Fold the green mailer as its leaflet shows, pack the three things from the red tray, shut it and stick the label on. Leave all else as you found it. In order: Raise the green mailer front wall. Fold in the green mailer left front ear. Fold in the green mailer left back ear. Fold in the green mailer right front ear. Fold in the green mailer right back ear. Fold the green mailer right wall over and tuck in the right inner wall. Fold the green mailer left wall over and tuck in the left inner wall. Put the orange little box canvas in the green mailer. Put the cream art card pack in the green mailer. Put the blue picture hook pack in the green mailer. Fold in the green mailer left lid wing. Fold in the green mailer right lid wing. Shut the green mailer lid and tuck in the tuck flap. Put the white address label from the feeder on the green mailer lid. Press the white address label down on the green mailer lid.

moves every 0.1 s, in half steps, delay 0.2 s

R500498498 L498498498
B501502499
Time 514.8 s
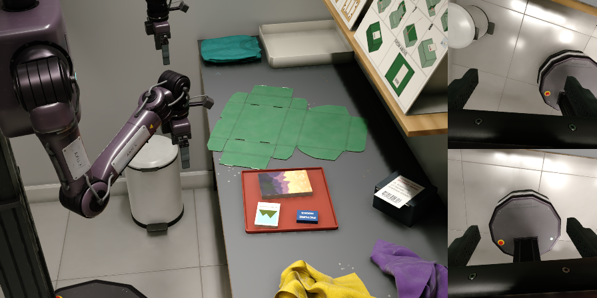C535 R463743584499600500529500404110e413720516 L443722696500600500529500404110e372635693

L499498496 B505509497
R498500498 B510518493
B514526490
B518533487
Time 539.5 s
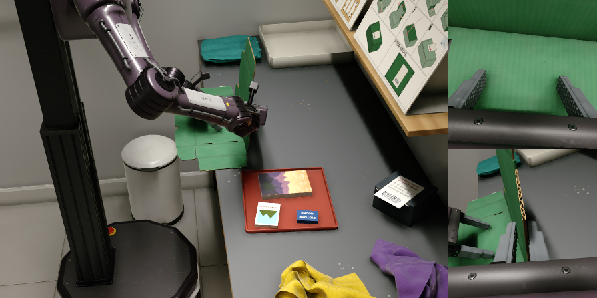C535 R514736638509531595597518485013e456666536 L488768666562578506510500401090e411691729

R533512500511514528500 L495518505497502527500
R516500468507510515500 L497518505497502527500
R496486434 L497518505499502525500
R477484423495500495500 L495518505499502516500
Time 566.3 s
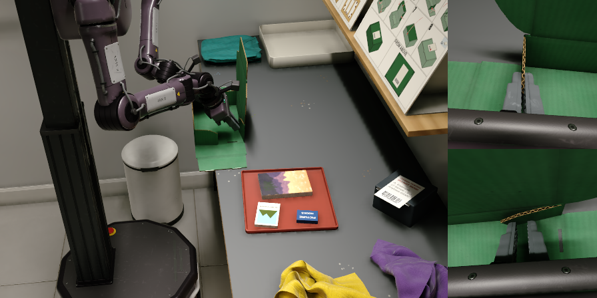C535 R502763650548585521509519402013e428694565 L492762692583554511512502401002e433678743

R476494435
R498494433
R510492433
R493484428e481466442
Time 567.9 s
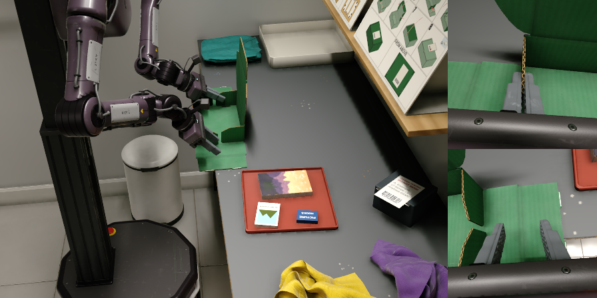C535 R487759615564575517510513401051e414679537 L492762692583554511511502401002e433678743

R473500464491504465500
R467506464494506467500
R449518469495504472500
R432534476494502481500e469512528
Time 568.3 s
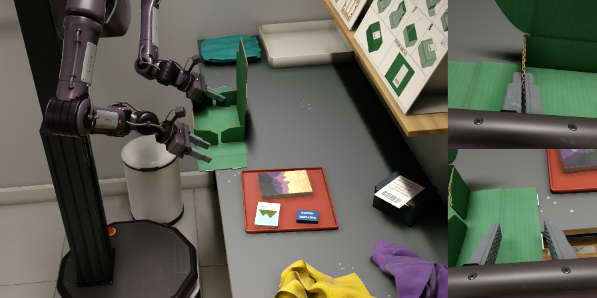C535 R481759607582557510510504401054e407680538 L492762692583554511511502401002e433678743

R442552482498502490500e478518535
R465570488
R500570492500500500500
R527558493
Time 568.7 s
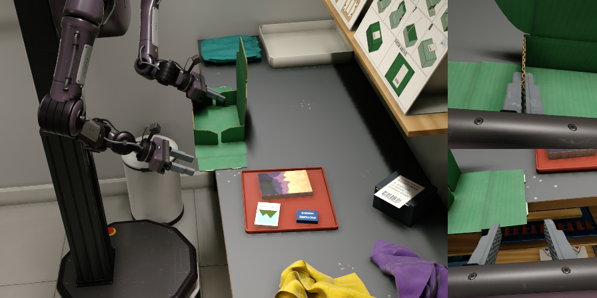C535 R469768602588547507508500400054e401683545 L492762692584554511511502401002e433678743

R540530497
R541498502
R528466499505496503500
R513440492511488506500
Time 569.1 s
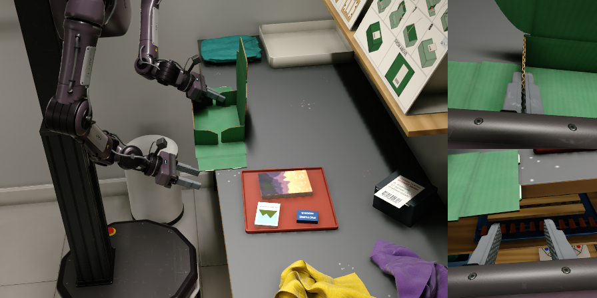C535 R474778601588547508508500400054e403687551 L492762692583554511511502401002e433678743

R505438495512478508500
R505446505512472508500
R506454511509468506500
R507456515509466504500e548444442
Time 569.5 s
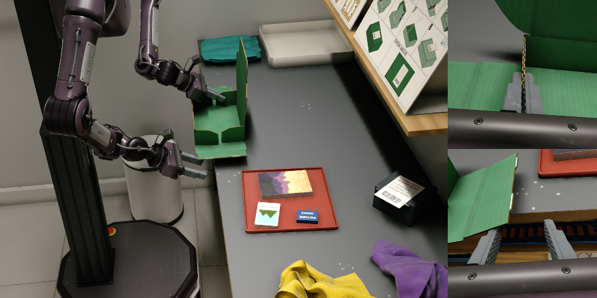C535 R477766601584550521520508402054e406679538 L492762692583554511512502401002e433678743

R506454521509464504500
R507454527507466505500
R509452537505468507500
R514450544504472509500
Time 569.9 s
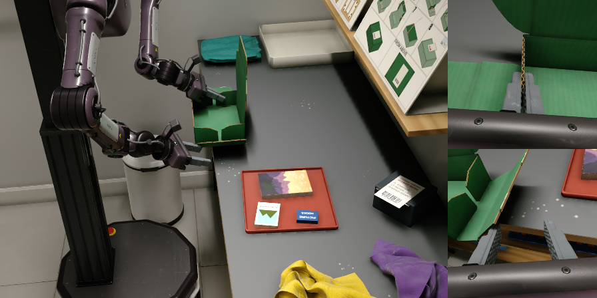C535 R479757604573551545544515411054e416667525 L492762692583554511512502401003e433678743

R527456546502486510500
R543464547498500513500
R552472547495510515500
R557476546492518514500
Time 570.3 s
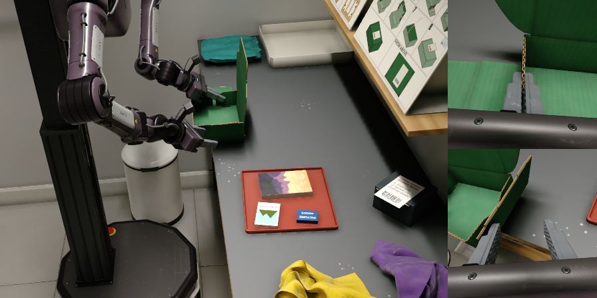C535 R484747613562555556555520419054e423659520 L492762692583554511512503401003e433678743

R557480544492522514500
R557484544492524514500
R543488545492522514500
R525496544493522516500
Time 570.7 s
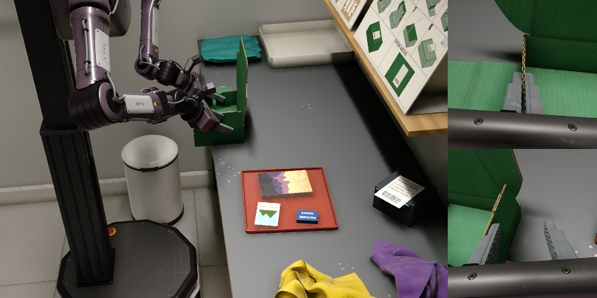C535 R497742623562565544541521411054e427666525 L492762692583554511512502401003e433678743

R510508543496522513500e514550552
R501522540498520509500
R496532533499518504500
R493540530498520502500
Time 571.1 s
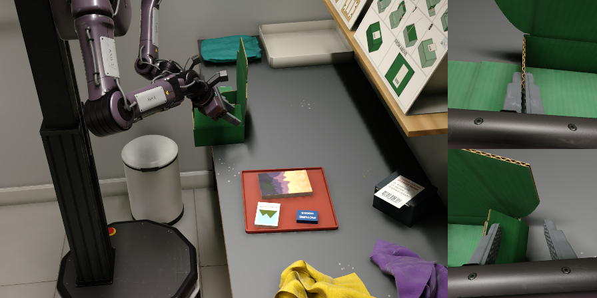C535 R502742632561572532524521405054e430678535 L492762692583554511512502401003e433678743

R494546523498518502500
R495546519498514502500 L494514501
R497546507492508501500
R499550496484502499500
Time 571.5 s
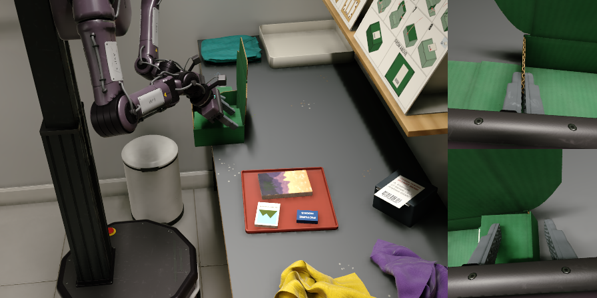C535 R501751639563574523510521403054e431686547 L492762692583554511512502401003e433678743

R500552488475500499500e521514535
R499550484469500498500e526512540
R499534486475500499500
hold
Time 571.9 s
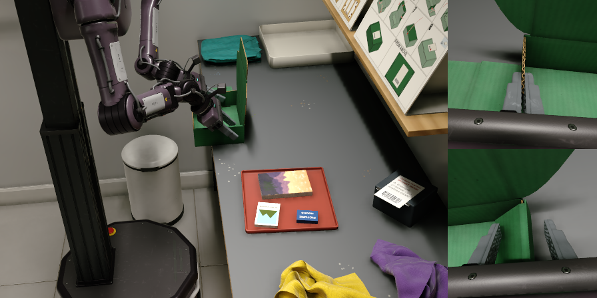C535 R501761638564576511508508401054e433690555 L492762692583554511512502401002e433678743

hold
hold
L500500500500500500500
R500500498
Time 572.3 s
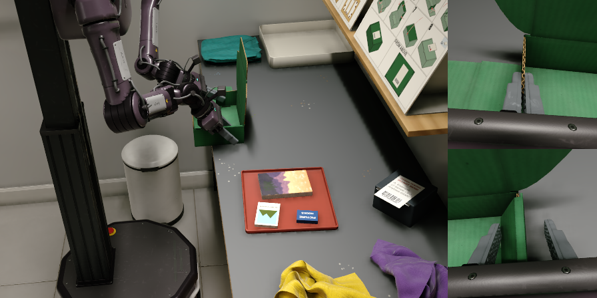C535 R501764637564576506508500400054e435691559 L492762692583554511512502401002e433678743

hold
L498500500
hold
L498498498500500500500
hold
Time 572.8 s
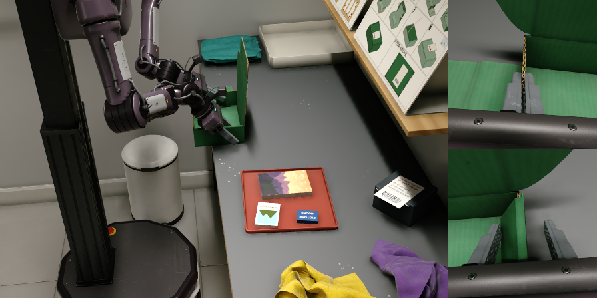C535 R501764637564577505508500400054e435691559 L492762692583554511512501401002e433678743

hold
hold
R498500498500500500460 L500500500502500500540
R498500498500500500460 L500500500502500500540
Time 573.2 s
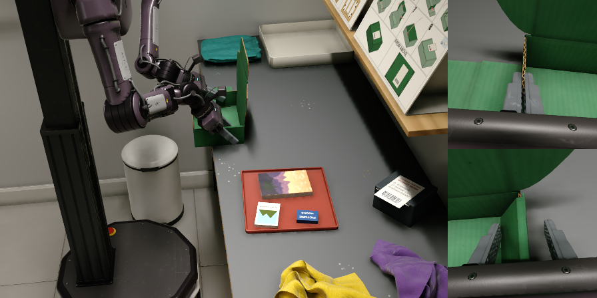C535 R501764637564577505508500400054e435691559 L492762692583555510512501401002e433678744

R498500498500500500460 L498500500500500500540
L498498500500498500540
R500500498500500500468 L498500498502498500539
hold
hold
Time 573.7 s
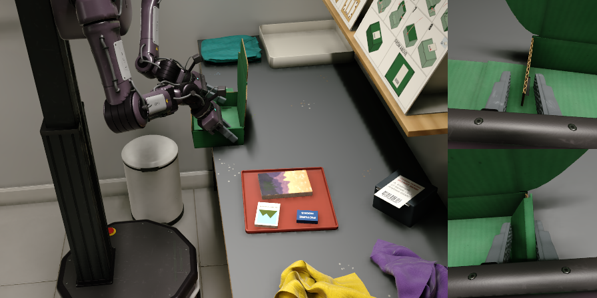C535 R501764637564577506508501400024e435691559 L492762692583555511512501401036e433677744

hold
L496500501
R498508500496500499500 L480482504503504495500
R498518500 L461456507e463498519
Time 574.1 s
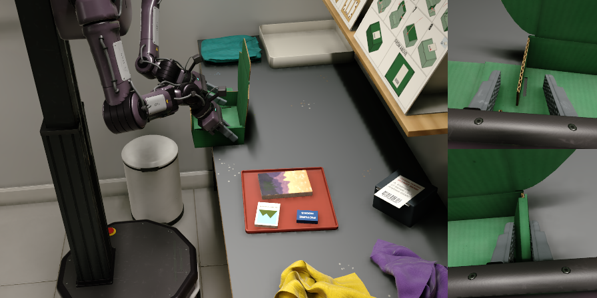C535 R501764637564577507508502400016e434691558 L492761692583555511512502401054e433678743

R498526500 L446452524501502496500e433490535
R498536500 L438466548499500494500e421480543
R496534501 L439480564499500494500e419470544
R498526500 L440488570499502494500e422464541
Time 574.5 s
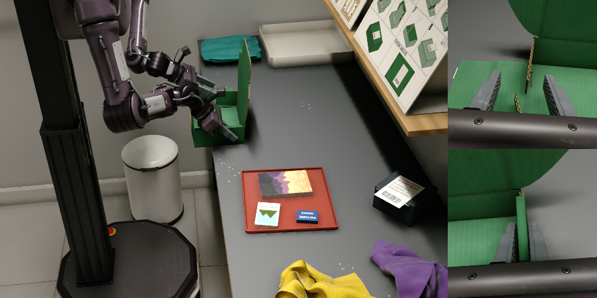C535 R501766637565576506507501400013e435691559 L483754696584553510510503401054e425676748

L440492570499502494500e427460536
R498524500 L440496568499502494500e432460529
R498524500498498500490 L440510562499502494500e440470515
L445530553497502494500e451488501
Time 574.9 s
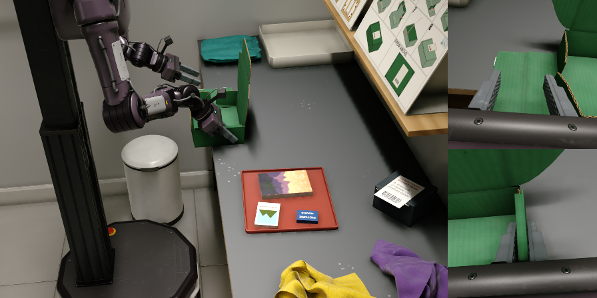C535 R501766637564576505507501400012e435692560 L469751711587549509509502400054e408668758

L455556533
L470578512
L484560501
L496526499
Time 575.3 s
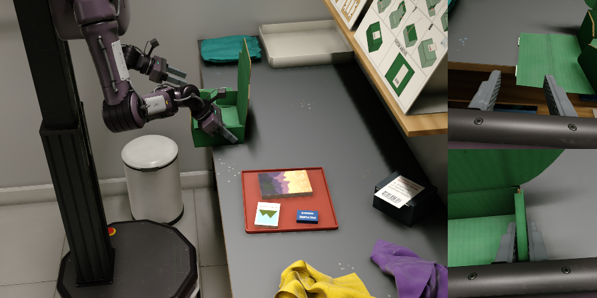C535 R501766637564577505507500400012e435692560 L458760721588547507508500400054e398666758

hold
L502500500
hold
R498522502500496500504
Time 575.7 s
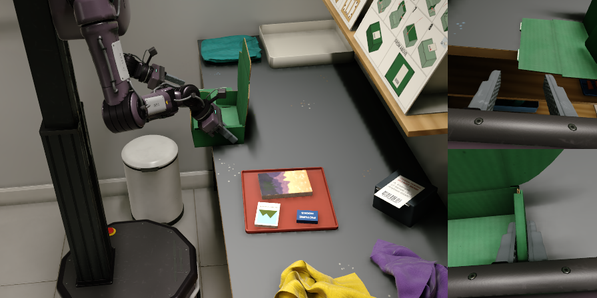C535 R501766637564577505507501400010e434692560 L456766721588547507508500400054e397671754

hold
hold
hold
hold
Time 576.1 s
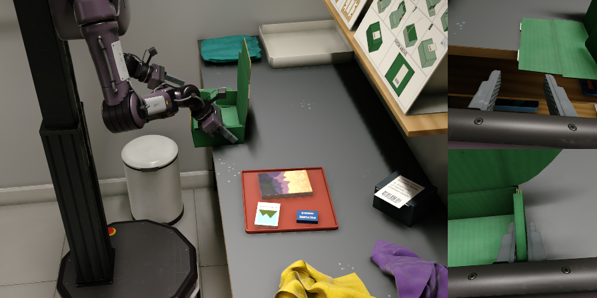C535 R501766636564577505507501400009e434692560 L456766721588547507508500400054e397671754

R498522502 L504500499
hold
R498520502499500496500
L502500500
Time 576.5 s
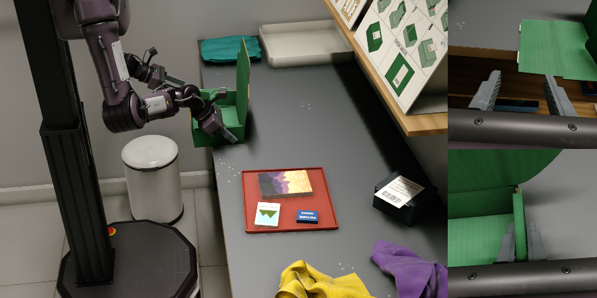C535 R501767637563577505508501400009e434692559 L456766721588547507508500400054e397671754

hold
hold
hold
hold
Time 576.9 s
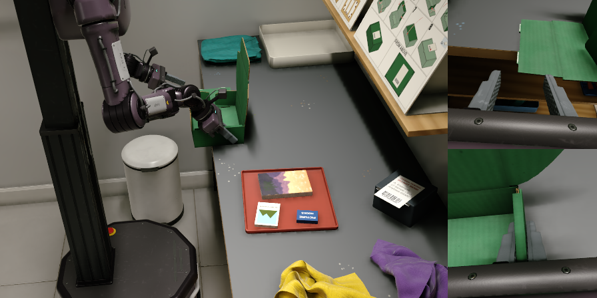C535 R501767637563577505508500400009e434692560 L457766721588547507508500400054e397671754

hold
L503532504500498500500
L509562506
L521560504500498500500
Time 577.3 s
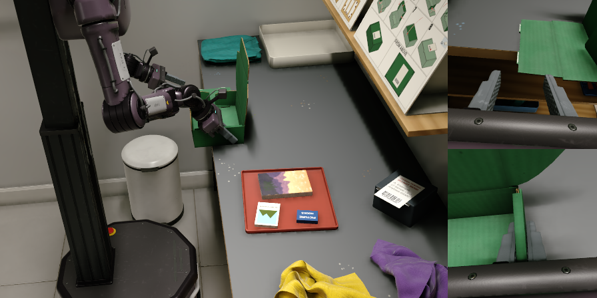C535 R501767637563577505508500400009e434692560 L457767721588547507508500400054e397671754

L532542506500496500500
R498518500501500496504 L536516506
L536490506500500502500
L524460510494508503500
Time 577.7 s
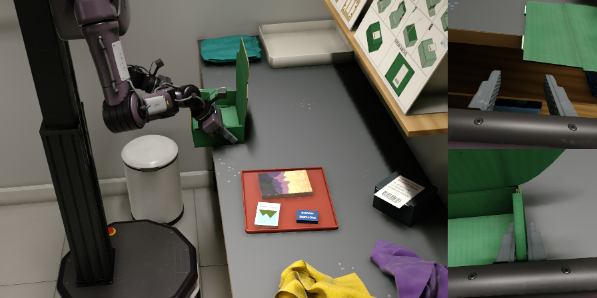C535 R501767637563577505508500400009e434692560 L462778722588546509510500401054e397679746

L510438508487516505500
L505438503487524505500
R498518502499500496500 L507448495489530504500e520430553
L508456490489532504500e523436545
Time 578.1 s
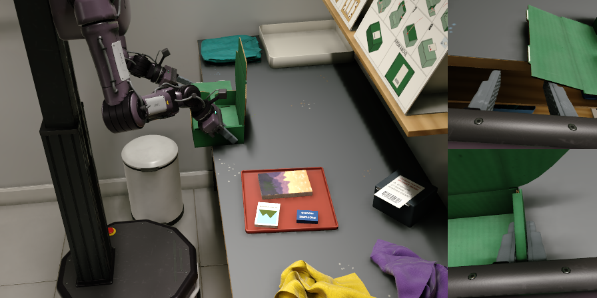C535 R501767637563577506508501400009e434692560 L466769724587549499502494400054e400671755

L510456486491534504500
L512456479493536503500
R498518500 L513454471493534503500
L518450464493530505500
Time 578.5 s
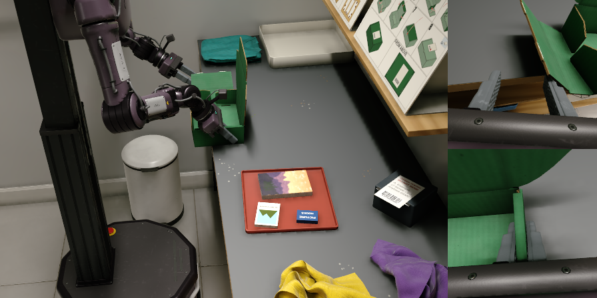C535 R501767637563577506508502400009e434692559 L468759721582551475478487403054e404656765

L525448459493526507500
R500518498493500495504 L541454460496512511500
L554464461498498513500
L564472464501488514500
